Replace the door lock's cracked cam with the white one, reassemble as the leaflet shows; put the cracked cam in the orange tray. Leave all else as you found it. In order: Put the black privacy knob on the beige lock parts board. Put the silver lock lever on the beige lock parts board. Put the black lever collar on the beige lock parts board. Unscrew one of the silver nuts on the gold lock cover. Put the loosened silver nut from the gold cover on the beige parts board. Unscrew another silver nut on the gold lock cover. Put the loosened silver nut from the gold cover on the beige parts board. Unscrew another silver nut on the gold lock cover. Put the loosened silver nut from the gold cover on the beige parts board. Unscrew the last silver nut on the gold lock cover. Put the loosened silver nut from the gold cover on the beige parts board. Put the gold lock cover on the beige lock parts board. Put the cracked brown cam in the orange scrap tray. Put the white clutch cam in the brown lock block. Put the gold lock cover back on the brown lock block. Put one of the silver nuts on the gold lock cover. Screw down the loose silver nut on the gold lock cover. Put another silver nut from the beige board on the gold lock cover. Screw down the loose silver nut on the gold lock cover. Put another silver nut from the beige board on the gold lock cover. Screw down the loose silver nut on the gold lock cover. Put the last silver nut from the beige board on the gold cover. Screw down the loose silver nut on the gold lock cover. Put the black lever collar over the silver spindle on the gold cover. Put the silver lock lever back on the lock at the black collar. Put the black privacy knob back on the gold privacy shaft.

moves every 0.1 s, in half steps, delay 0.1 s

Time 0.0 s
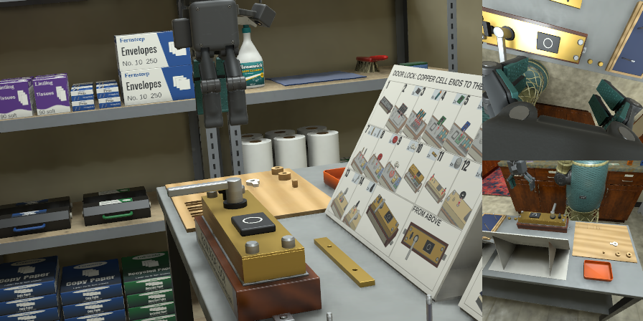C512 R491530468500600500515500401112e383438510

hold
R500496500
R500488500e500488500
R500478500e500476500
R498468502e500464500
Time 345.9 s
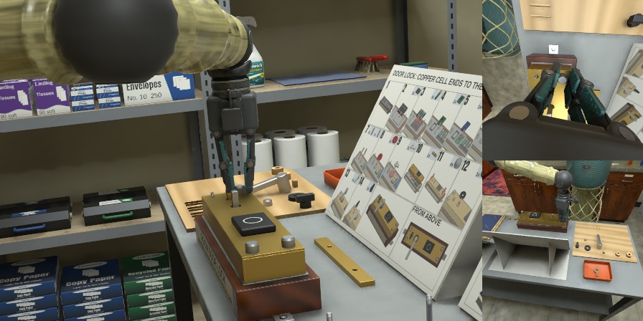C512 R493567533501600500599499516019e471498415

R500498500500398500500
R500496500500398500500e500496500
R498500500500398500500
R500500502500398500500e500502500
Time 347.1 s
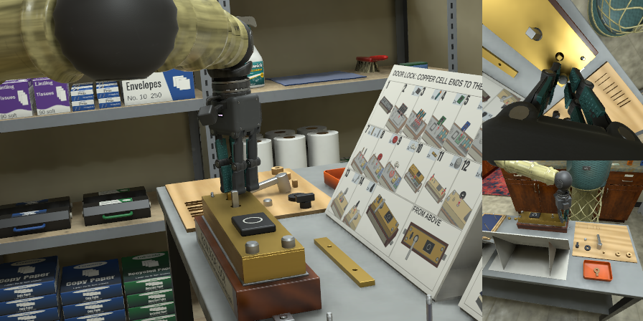C512 R493567533501600500424501565019e471497415

R498500500500488500481
hold
hold
R500498500
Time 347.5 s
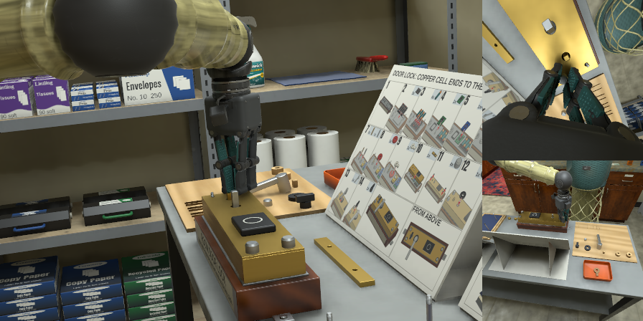C512 R493567533501600500417501556014e471497415

R500498500500520500500e500506500
R500498500500562500500e500506500
R500498500500592500500e500502500
R500498500500602500500e500502500
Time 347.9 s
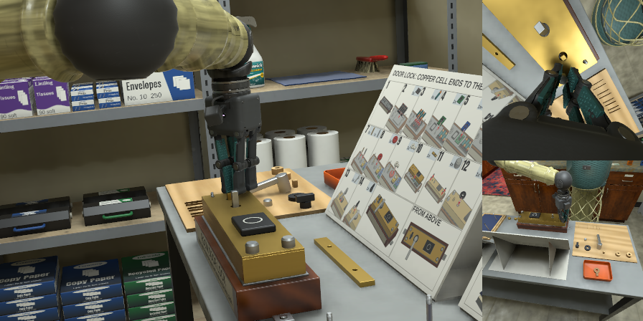C512 R493567533501600500438500578014e471498415

R500498500500604500500e500500500
R500498500500604500500e500500502
R500498500498604500500e500502502
R500498500500604500500
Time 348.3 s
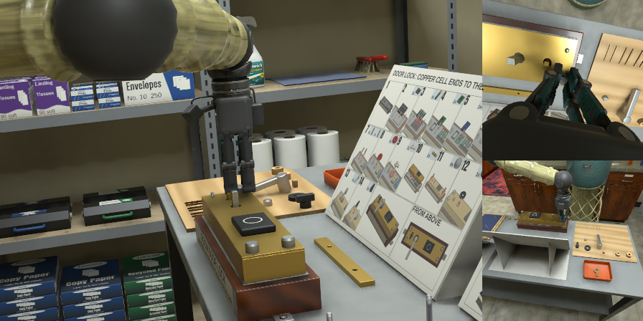C512 R493567533501600500510500599014e471498415

R500498500500604500500e500500500
R500498500500604500500e500504502
R500498500500604500500e500502502
R500498500500604500500e500502502
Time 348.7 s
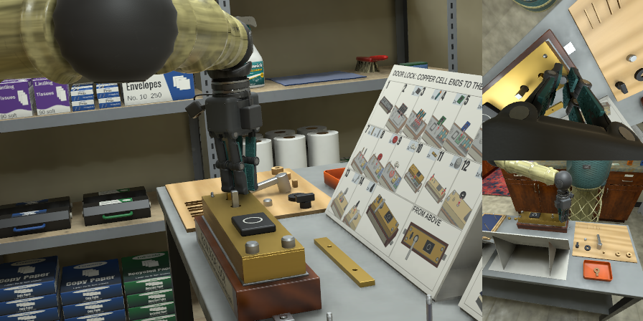C512 R493567533501600500577499563014e471498415

R500498500500604500500
R500498500500604500500e500500502
R500498502500604500500e500506502
R500498502500604500500e500504502
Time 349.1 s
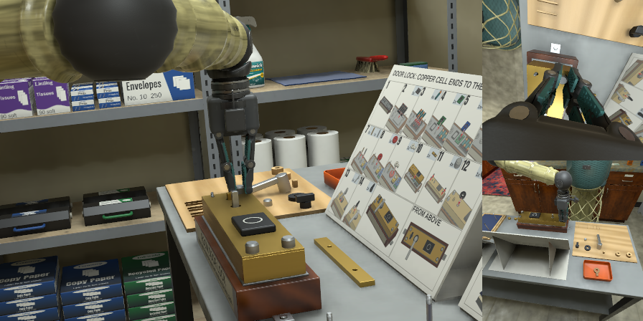C512 R493567533501600500600499491014e471499415

R500498502500604500500e500500502
R500498502500604500500e500500500
R500498502500604500500e500500500
R500498502500604500500e500500500
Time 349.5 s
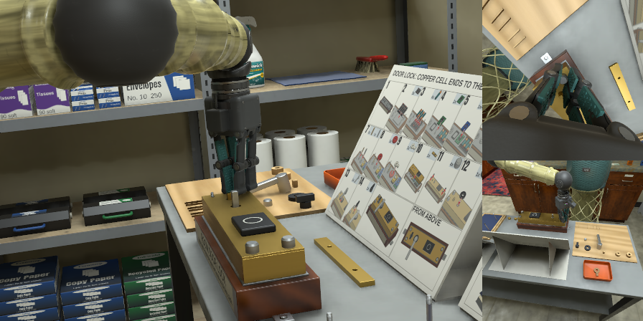C512 R493567533501600500564499423014e471499415

R500498502500604500500e500502500
R500498502500604500500e500502498
R500498500500602500500e500500498
R500498500500596500500e500500498
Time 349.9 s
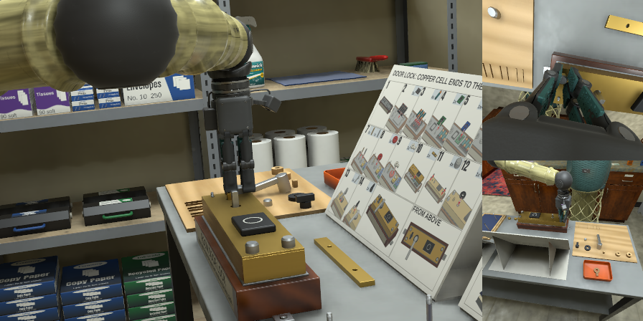C512 R493567533501600499483500401014e471500415

R500498500500580500500
R500498500500556500500e500502498
R500498500500528498500
hold
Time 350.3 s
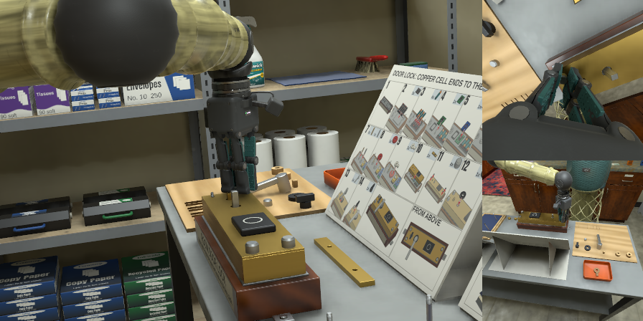C512 R493567533501600500444500417014e471500415

hold
hold
hold
R500498500500520500500
R500498500500538500500
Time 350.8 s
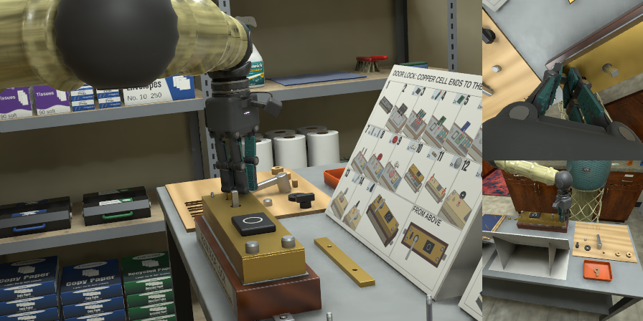C512 R493567533501600500439500421014e471499415

R500498500500546500500e500502500
R500498500500544500500
R500498500500528500500
hold
